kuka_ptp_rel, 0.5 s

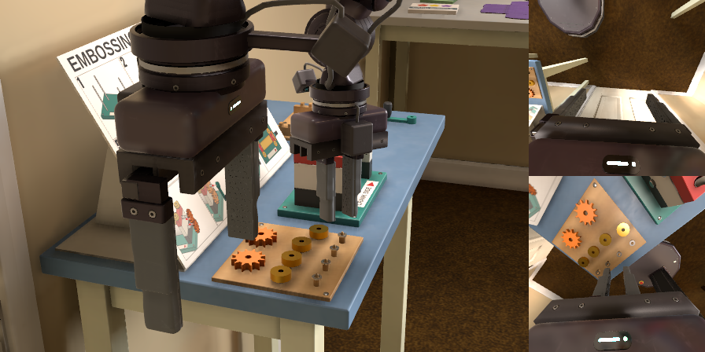R joints 110 10 -129 95 -48 18 34, 466 -15 79, -3 10 -99, -62 -78 -6, 22. L joints -19 125 13 105 -71 29 120, 433 421 242, 0 0 -100, 0 100 0, 110. Torso joints 728. Base. Camera 239 812 484, 34 -86 -39, -93 -35 -2

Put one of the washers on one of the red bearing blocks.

R: PTP_REL {A1 -2.23, A2 2.42, A3 0.03, A4 0.62, A5 -5.45, A6 -4.84, A7 -17.44}
L: PTP_REL {A1 0.09, A2 -0.04, A3 -0.08, A4 -0.06, A5 -0.04, A6 0.04, A7 -0.13}
